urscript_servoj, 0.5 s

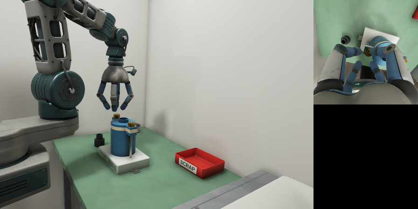R joints -1 -7 -15 130 -1 65 143, 465 34 204, 0 1 -100, -71 -70 0, 38, tips 0 -28 157, 29 0 157, 0 29 157, -29 0 157. Torso joints 580. Base. Camera -60 -621 375, 75 63 -19, 65 -76 5
servoj([-0.0108, -0.1147, -0.2639, 2.2724, -0.0121, 1.1315, 2.4964])
rq_move(195)
set_thumb([0.000, -0.028, 0.157])
set_index([0.029, 0.000, 0.157])
set_middle([0.000, 0.029, 0.157])
set_ring([-0.029, 0.000, 0.157])
set_torso([0.580])
set_base([0.000, 0.000, 0.0000])

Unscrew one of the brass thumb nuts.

servoj([-0.0051, -0.0966, -0.2206, 2.3403, 0.0034, 1.0248, 2.5112])
rq_move(194)
set_thumb([0.000, -0.029, 0.157])
set_middle([0.000, 0.029, 0.158])
set_ring([-0.029, 0.000, 0.158])
set_base([0.000, 0.000, 0.0005])
